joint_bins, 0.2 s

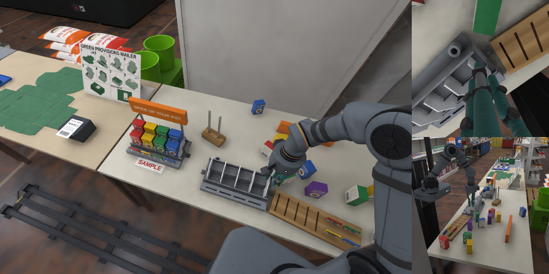R joints 39 -86 30 120 -9 34 26, 401 139 118, 0 0 -100, 22 -97 0, 24. Torso joints 792. Base. Camera 2 207 817, 50 31 -81, 52 -85 0

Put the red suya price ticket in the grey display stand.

132 128 123 132 128 128 114 56 128 128 128 128
